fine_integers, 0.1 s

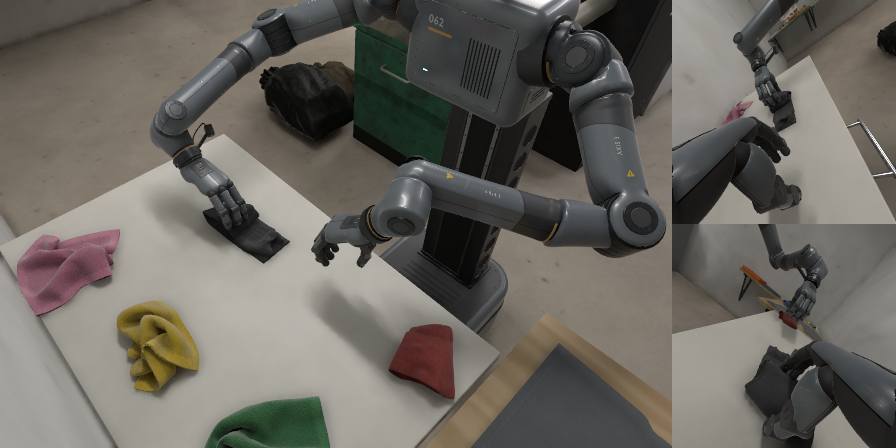R 572 -252 153, -1 30 -95, 1 95 30, 67, tips 16 7 124, 27 90 126, 6 91 125, -16 89 121. L 512 59 215, 0 -1 -100, -32 95 -1, 43, tips 17 -17 124, 26 -76 125, 6 -77 125, -15 -77 121. Base. Camera 941 459 953, -47 -47 -74, -71 71 0
57224,-25219,15290,-90,-30949,-4697,6700,1642,703,12435,2748,8989,12557,560,9115,12461,-1636,8904,12100,51161,5904,21511,-5126,30981,-136,4323,1658,-1682,12360,2623,-7644,12470,560,-7666,12469,-1524,-7671,12146,0,0,0

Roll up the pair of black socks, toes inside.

57193,-24961,14892,-105,-30809,-5219,5812,1747,1381,12436,2748,8596,12558,560,8773,12461,-1637,8607,12100,51242,5899,21479,-5126,30990,-133,4304,1666,-1657,12361,2615,-7658,12470,560,-7673,12466,-1507,-7688,12147,0,-1,5
